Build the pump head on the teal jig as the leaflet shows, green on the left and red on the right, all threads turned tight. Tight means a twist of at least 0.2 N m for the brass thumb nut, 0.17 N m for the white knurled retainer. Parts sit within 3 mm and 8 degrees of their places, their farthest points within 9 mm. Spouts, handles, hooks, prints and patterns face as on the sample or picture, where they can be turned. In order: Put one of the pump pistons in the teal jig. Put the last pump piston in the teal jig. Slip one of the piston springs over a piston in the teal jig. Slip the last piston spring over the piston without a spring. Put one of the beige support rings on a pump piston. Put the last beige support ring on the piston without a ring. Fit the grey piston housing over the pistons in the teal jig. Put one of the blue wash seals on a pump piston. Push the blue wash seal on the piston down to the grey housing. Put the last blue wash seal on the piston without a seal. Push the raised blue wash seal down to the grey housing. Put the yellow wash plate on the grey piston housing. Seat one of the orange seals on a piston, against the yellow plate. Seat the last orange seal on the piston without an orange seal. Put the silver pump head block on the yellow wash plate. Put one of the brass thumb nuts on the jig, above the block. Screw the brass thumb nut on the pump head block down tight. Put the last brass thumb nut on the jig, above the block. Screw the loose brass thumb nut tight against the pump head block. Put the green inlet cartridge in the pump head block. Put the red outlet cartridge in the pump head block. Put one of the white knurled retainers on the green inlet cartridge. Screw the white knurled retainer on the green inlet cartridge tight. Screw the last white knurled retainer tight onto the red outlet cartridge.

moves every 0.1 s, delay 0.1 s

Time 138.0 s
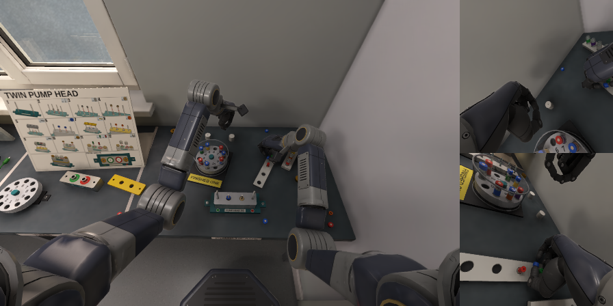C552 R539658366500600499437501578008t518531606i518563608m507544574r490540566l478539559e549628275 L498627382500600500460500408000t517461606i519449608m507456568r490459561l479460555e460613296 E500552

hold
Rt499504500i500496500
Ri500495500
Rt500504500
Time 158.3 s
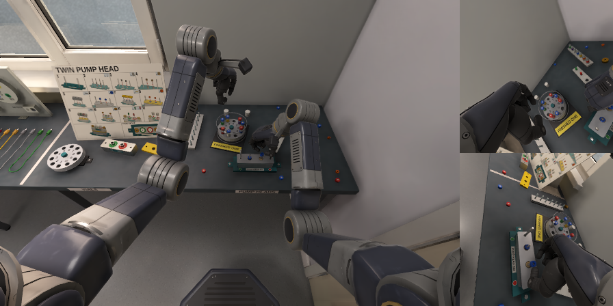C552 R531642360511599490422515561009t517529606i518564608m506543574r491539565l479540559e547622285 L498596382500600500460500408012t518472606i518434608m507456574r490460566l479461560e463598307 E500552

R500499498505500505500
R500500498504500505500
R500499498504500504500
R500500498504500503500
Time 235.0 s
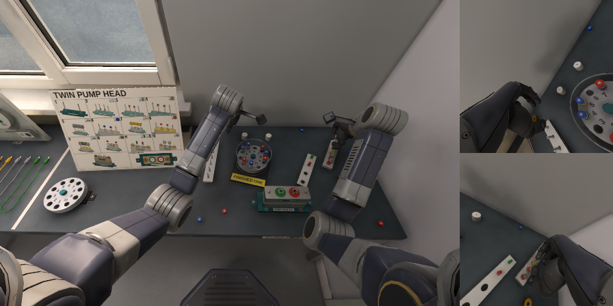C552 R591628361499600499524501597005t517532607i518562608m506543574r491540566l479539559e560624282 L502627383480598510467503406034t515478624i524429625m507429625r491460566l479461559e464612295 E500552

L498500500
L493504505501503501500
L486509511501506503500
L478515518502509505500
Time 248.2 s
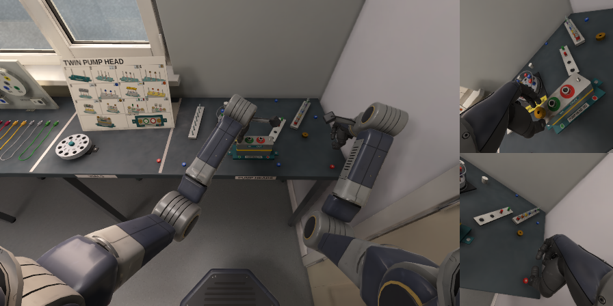C552 R592628361499600499524502597005t517532607i518562608m506543574r491540566l479539559e560624282 L511632375496600501485500401031t514476624i524430625m506430625r490460566l479461559e468615291 E500552

L498499499499500495500
hold
hold
hold
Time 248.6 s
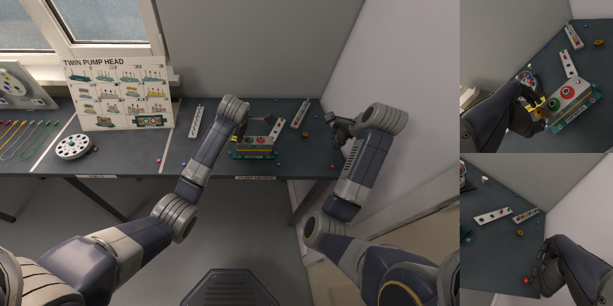C552 R591628361499600499524502597005t517532607i518562608m506543574r491540566l479539559e560624282 L511632375500600500485500401031t515476624i524430625m506430625r490460566l478461559e467616290 E500552

Lt501498500i500502500m500501500
Lt501493499i499504499m500503499r500500498l501499499
L499501499t501499500i500501500m500501500r500500501l501500500
L499505499t500496499i500503499m500502499r500500499l500500499
L499506498t500502501i500499501m500500501r500500501l500500501
hold
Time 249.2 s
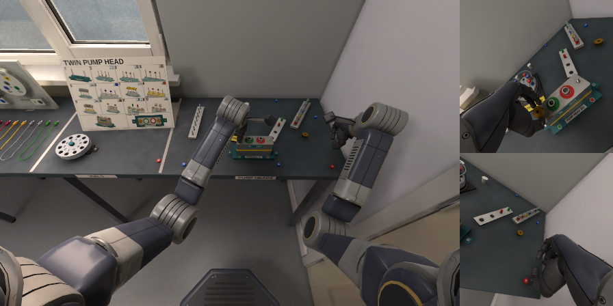C552 R591628361499600499524502597005t517532607i518562608m506543574r491540566l479539559e560624282 L511633375500600500485500401025t515472624i524433625m506432624r490460565l479461559e467616290 E500552

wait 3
Lt500494500i500507500m500505500
hold
Lt500494500i500507500m500506500
Lt500498499i500503499m500502499
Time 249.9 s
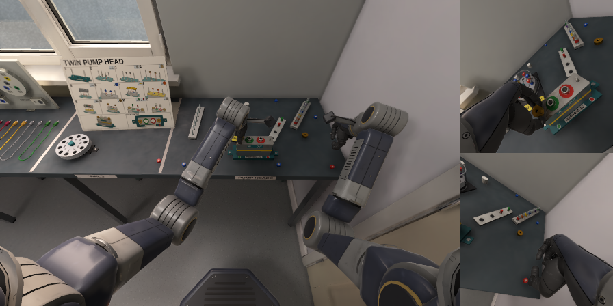C552 R591628361499600499524502597005t517532607i518562608m506543574r491540566l479539559e560624282 L511634375500600500485500401021t515471625i524436626m506435626r490460566l479461560e467616290 E500552

Lt500494498i500505498m500503498r500500499l500500499
Lt501489497i499506498m500505498r500500497l500500497
L499500499500511500500t501488497i499507498m499505498l501500497
L499499499499533500500t501488497m499506498r500500497
L499499499499548499500i499507498r500500497l501499498
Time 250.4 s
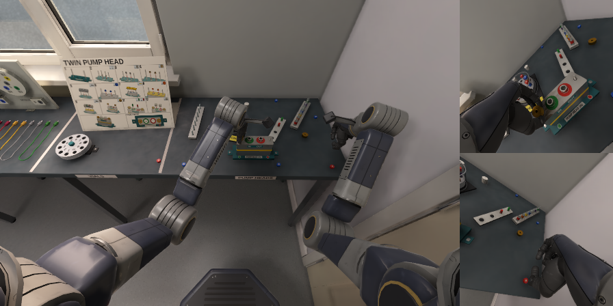C552 R591628361499600499524501597005t517532607i518562608m506543574r491540566l479539559e560624282 L511634375499600499464499407018t515470624i524437626m506436625r490460563l479461557e465616291 E500552

L499499499500552499500l500500498
L499498499501541498500t500494498i499504499m500502499r500500499l500500499
L499498499500520498500t500499500i500499500m500499500r500500502l500501501
L499499499500492499500t500501500i500498500m500498500r500500502
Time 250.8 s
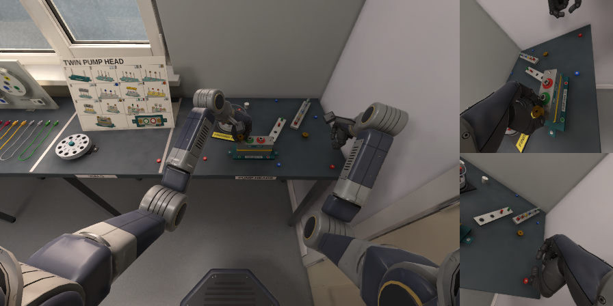C552 R592628361499600499524502597005t517532607i518562608m506543574r491540566l479539559e560624282 L511634375500600500420500440019t516471624i524437626m506436625r490460561l479460555e461613295 E500552

L499499499500466501500t500502500i500497500m500497500
L500499499500451501500
L500499499501446501500
L500499499501445501500i500498500l500500501
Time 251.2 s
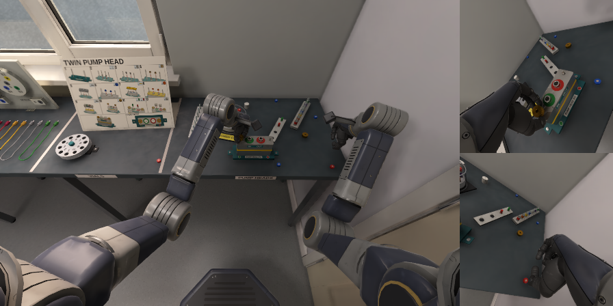C552 R592628361499600499524501597005t517532607i518562608m506543574r491540566l479539559e560624282 L511634375500600499470499405024t516473625i524434626m506433625r490460563l479461556e465616291 E500552

L499499500501444501500t499500500i500499500r500500502l500500502
L499499500501444501500
L499499499501445501500r500500502l500500502
L499498499501450501500
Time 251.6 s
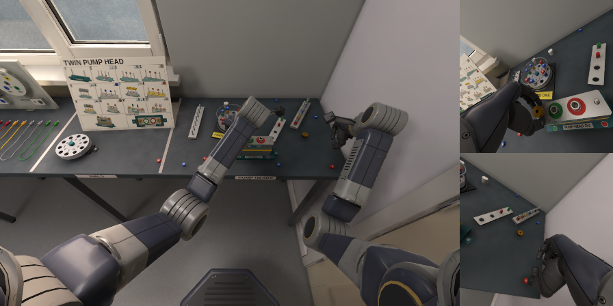C552 R591628361499600499524502597005t517532607i518562608m506543574r491540566l479539559e560624282 L511634375501600500550500413026t515473625i524433626m506433625r490460565l479461558e477609293 E500552

L499498499500458501500
L499499499500463500500
L498499498500471500500t500494500i500507499m501505500r500500501
L499498498500485500500t500499500
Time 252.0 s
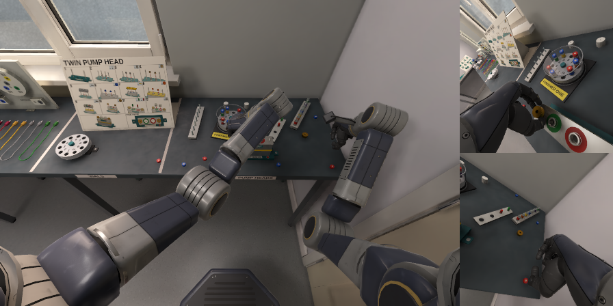C552 R591628361499600499524501597005t517532607i518562608m506543574r491540566l479539559e560624282 L511634375500600500586500449025t515473625i524433626m506433625r490460565l478461559e486596297 E500552

L499499499500501500500i500506500m500505500
L499499499500519500500t501496499i499501500m500501500
L499499498500530500500t501490498i499503499m500502499r500500499l501500499
L499500498500536500500t501485497i499504498m500504498r500500497l501500497
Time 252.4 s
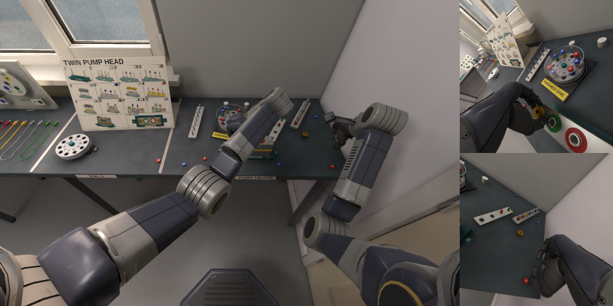C552 R591628361499600499524502597005t517532607i518562608m506543574r491540566l479539559e560624282 L511634375500600500580500440021t515473625i524437626m506436626r490460566l478461559e486596298 E500552

L499500499500544499500i499506498
L499500499500551499500i499507498m500505498r500500497l501500497
L499500499500554499500r500500497l501499497
L499500499500555499500t499488496
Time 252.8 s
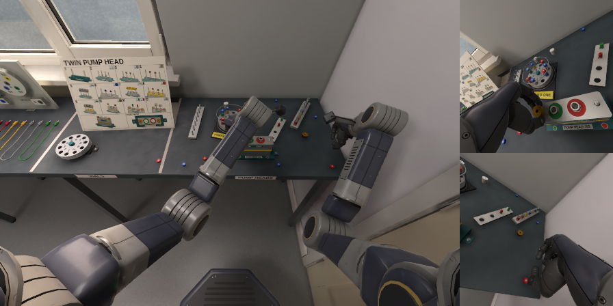C552 R591628361499600499524502597005t517532607i518562608m506543574r491540566l479539559e560624283 L511634375500600500515500401018t516470625i524437626m506437625r491460562l480461555e472614290 E500552

L499500499500555499500r500500497l500500498
L500500499500555500500r500500497l500500498
L500499499500555500500
L499499499500549499500t500492498i499504499m500503499
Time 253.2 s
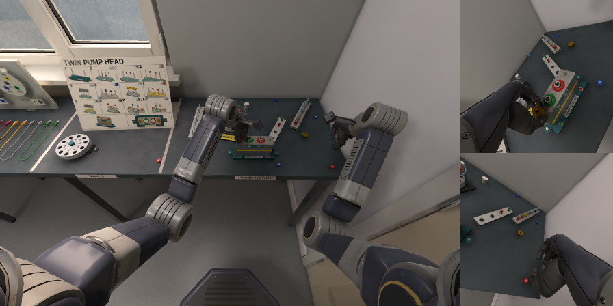C552 R592628361499600499524501597005t517532607i518562608m506543574r491540566l479539559e560624283 L511634375499600500446499416018t515470624i524437626m506437625r491460559l479460553e464616291 E500552

L499499499500529498500t500497500i500501500m500501500r500500501l500500501
L500499499500505499500t500501500i500499500m500499500
L500499498500477501500t500502500i500497500m500497500
L500500498500455501500i500497500m500497500
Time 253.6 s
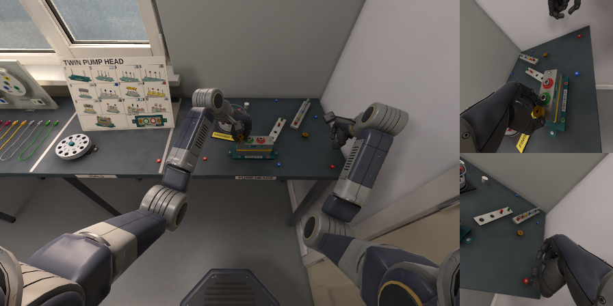C552 R592628361499600499524502597005t517532607i518562608m506543574r491540566l479539559e560624282 L511634375500600500430500429022t516473625i524435626m507435625r491460560l479460553e462614294 E500552

L500500499500447500500m500498500
L500499499501445501500
L499499499501445501500t499500500r500500502l500500502
L499499499501445501500r500499504l500501502
